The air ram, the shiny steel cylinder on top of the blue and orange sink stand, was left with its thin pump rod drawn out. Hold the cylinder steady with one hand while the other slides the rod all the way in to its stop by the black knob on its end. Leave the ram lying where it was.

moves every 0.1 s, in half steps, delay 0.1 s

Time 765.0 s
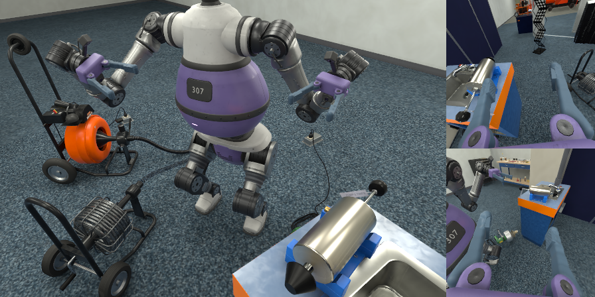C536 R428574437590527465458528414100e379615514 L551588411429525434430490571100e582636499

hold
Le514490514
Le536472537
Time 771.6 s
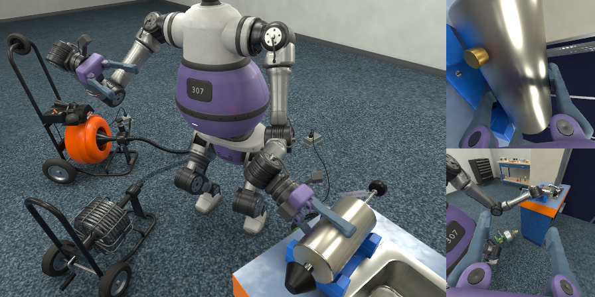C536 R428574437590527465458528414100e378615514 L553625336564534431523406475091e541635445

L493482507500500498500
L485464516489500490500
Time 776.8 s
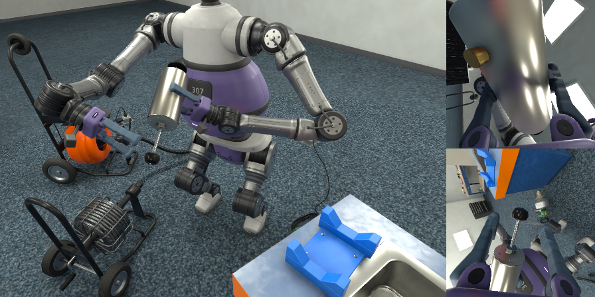C536 R436604398578561486449575543076e394590483 L452588442415449490550425456091e579622440

hold
L500488502
R502496502 L500486502
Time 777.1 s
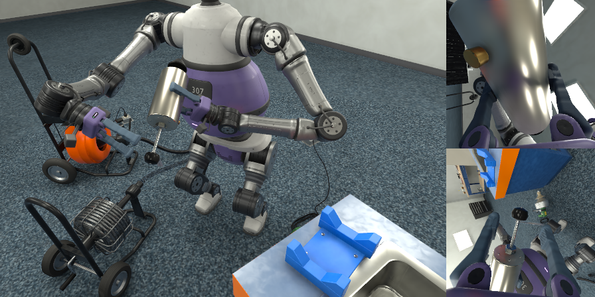C536 R436604398578561486449575543076e394590483 L452588442415449490550426456091e579622440

hold
hold
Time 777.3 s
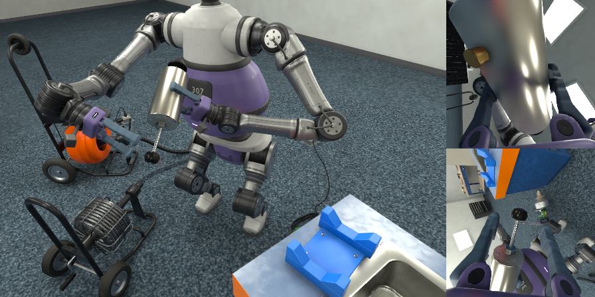C536 R436603398578561486449575543076e394590483 L453587442415449490550426456091e579622441

hold
R513508496 L498490502498500502500
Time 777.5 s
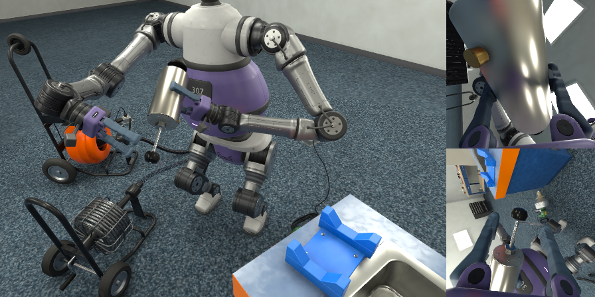C536 R436603398578561486449575543076e394590483 L453587442415449490550426456091e579622441

R528516492502500500500
R538524490
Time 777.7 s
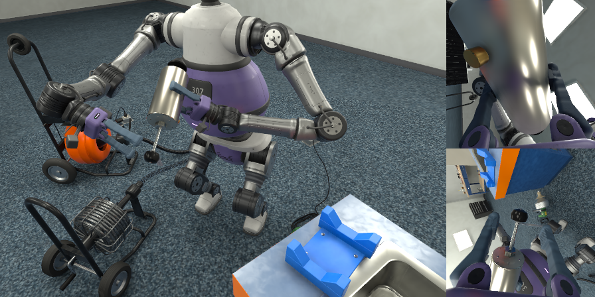C536 R439605397578561486449574544076e396590482 L452587442415448490550426456091e579622440

R542528491
R539528494
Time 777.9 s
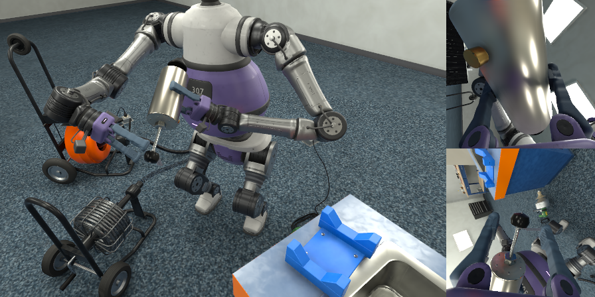C536 R444609395578561487449574544076e398591481 L452587442415448490550426456091e579622440

R533524495
R525518496
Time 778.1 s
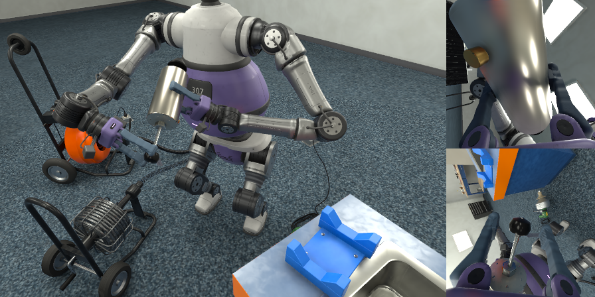C536 R448612395578561487449574544076e401593481 L452587442415448490550426456091e579622440

R516512499
R510506502
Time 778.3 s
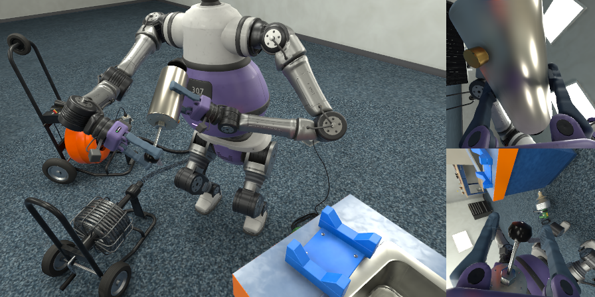C536 R450613394578561486449574544076e402593481 L452587442415448490550426456091e579622440

R504500501
hold
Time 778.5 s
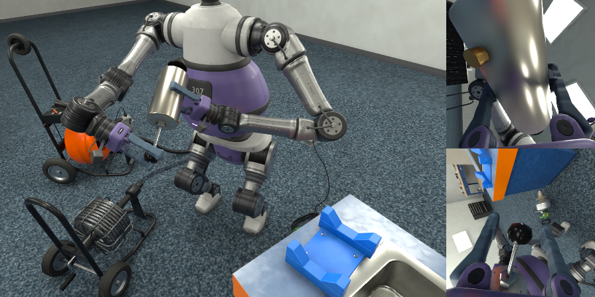C536 R450613394578561486449574544076e402593481 L452587442415448490550426456091e579622440

R500498502500498500460
R500498502500498500460
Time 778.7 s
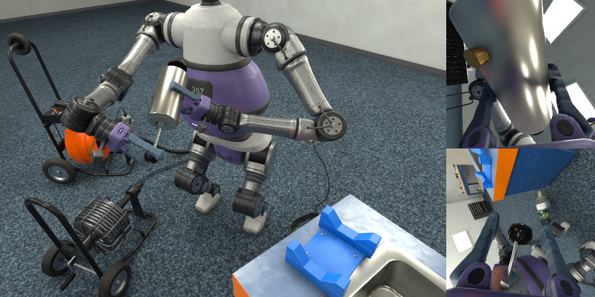C536 R450613394578561487449574544076e402593481 L452587442415448490550426456091e579622440

R502498500500500500460
R502498502500500500460
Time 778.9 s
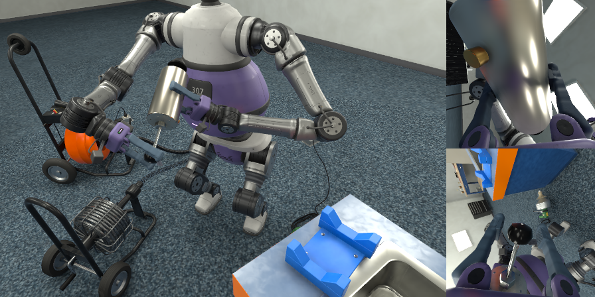C536 R450613394578561487449574544037e402593481 L452587442415448490550426456091e579622440

R500498502500500500463
hold
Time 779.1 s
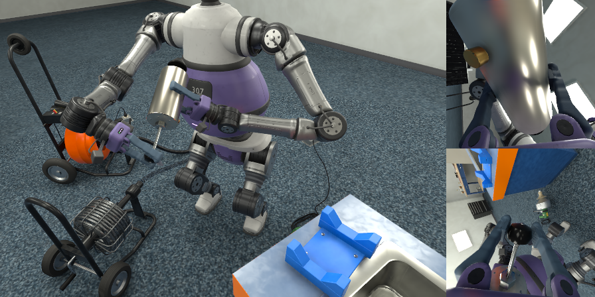C536 R450613394578561487449574544036e402593481 L452587442415448490550426456091e579622441

hold
hold
R502494511 L500492500
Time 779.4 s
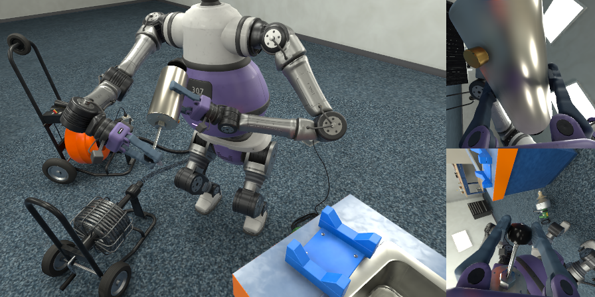C536 R450613394578561487449574544036e402593481 L452587442415448490550426456091e579622440

R505488521 L498492498
R509482534 L497496493
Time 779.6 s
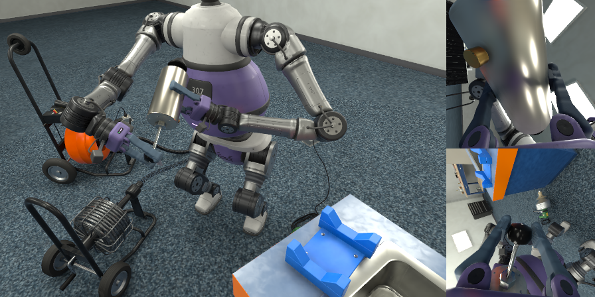C536 R450613395578562487449574544036e401594482 L453587443415448491550426456091e579622440

R509480542e480532525
R510478546 L496498489
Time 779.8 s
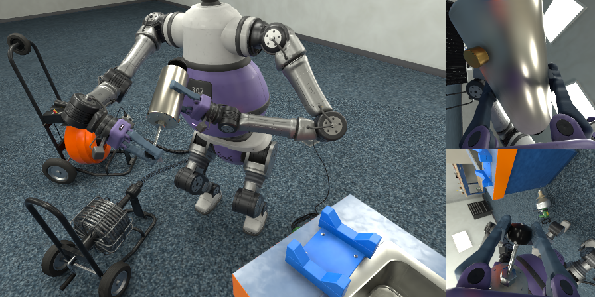C536 R450611399577562486449574544036e398598484 L453587443415448491550426456091e579622440

R510476548 L496498487
R510476546
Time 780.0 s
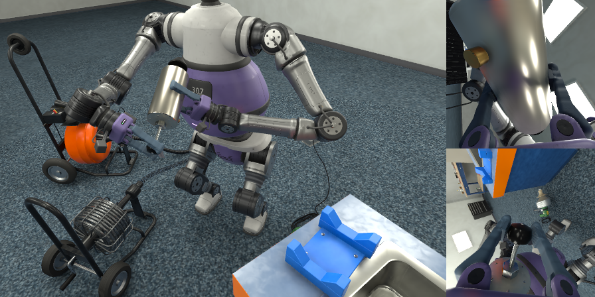C536 R451610403577562486449574545036e396600487 L453587442415448491550426455091e579621440

R511476542 L496498485
R510480536 L497500483
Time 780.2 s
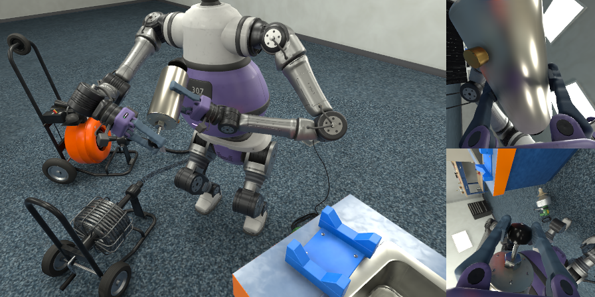C536 R451608406577562486449574545036e395601488 L452587442415448491550426455091e579621440

R509482530 L497500483
R508484526 L497500483
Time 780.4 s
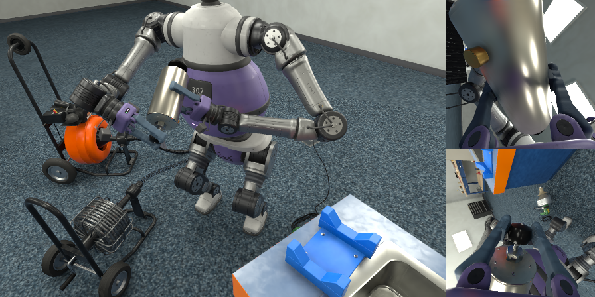C536 R452607409577562486449574545036e393603490 L452587442415448491550426455091e579621440

R508486524 L495500481
R509486522
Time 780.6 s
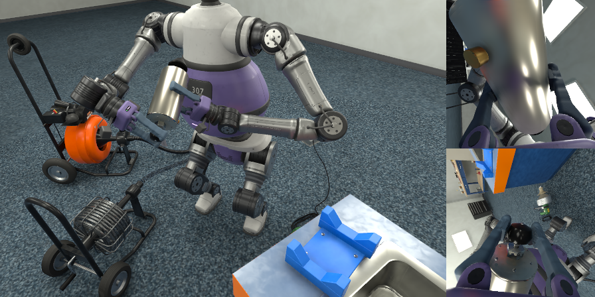C536 R452606410577562486449573545036e393603490 L452587442415448491550426455091e579621439

hold
hold
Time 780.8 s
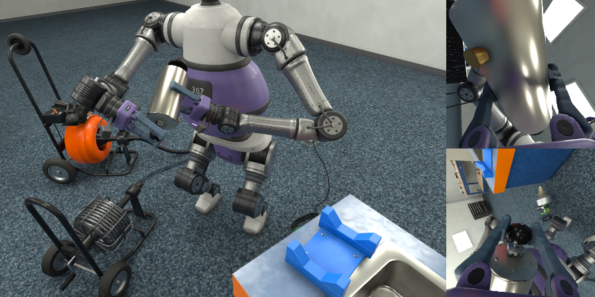C536 R452606410577562486449573545036e393603490 L452587442415448491550426455091e579621440

R508492512 L498498488
R507494505498496498540 L499494496
R503494505 L498492498
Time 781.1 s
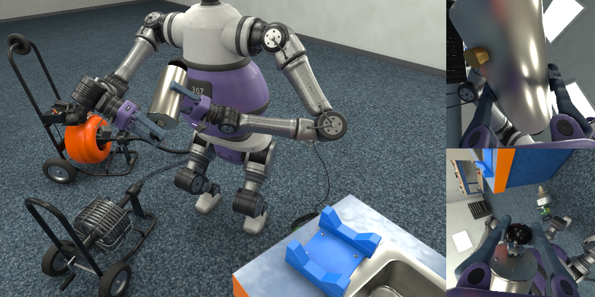C536 R452606410577562486449574545036e393603490 L453587442415448491550426455091e579622440

L498492498
hold
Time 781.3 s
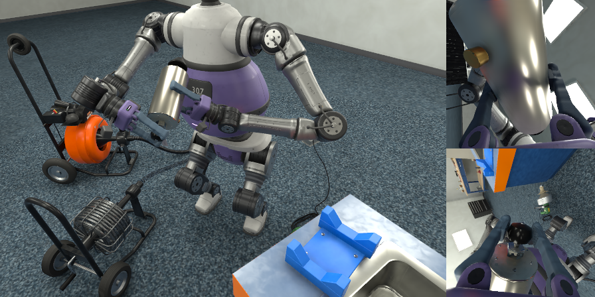C536 R453606410578561487449574544057e393603490 L453587442415448490550426456091e579622440

hold
hold
